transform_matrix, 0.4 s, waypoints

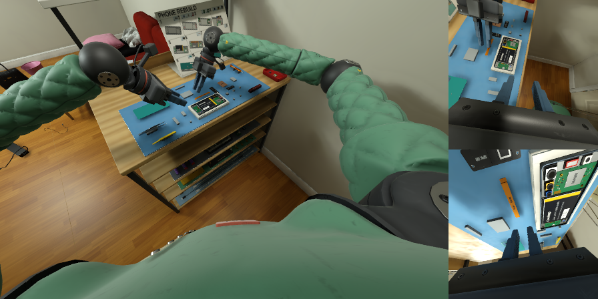R 784 -43 67, -24 50 -83, -91 -42 1, 18. L 581 30 174, 28 -61 -74, -91 -41 0, 38. Base. Camera 133 -16 504, 53 -13 -83, -24 -97 0
right matrix: 0.343 -0.909 -0.238 0.784 -0.758 -0.418 0.501 -0.043 -0.555 0.008 -0.832 0.067; gripper: 0.018
left matrix: 0.308 -0.910 0.278 0.581 -0.674 -0.415 -0.611 0.030 0.671 0.000 -0.741 0.174; gripper: 0.038
base: 0.000 0.000 0.000

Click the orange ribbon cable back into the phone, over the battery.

right matrix: 0.317 -0.908 -0.273 0.786 -0.699 -0.419 0.580 -0.027 -0.641 0.006 -0.767 0.039
left matrix: 0.307 -0.910 0.278 0.580 -0.674 -0.415 -0.611 0.030 0.672 0.000 -0.741 0.175
